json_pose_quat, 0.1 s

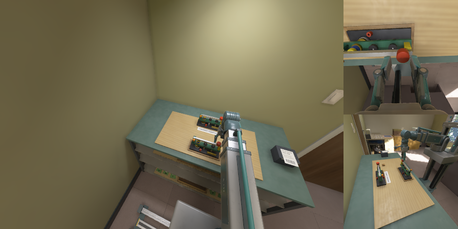R 567 62 170, 0 0 -100, 1 -100 0, 39. Base. Camera 32 200 844, 68 27 -69, 37 -93 0
{"arm": {"position": [0.567, 0.062, 0.170], "rotation": [0.001, 1.000, 0.003, -0.001], "gripper": 0.039}, "base": [0.000, 0.000, 0.000]}

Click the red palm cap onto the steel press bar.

{"arm": {"position": [0.554, 0.092, 0.220], "gripper": 0.079}}
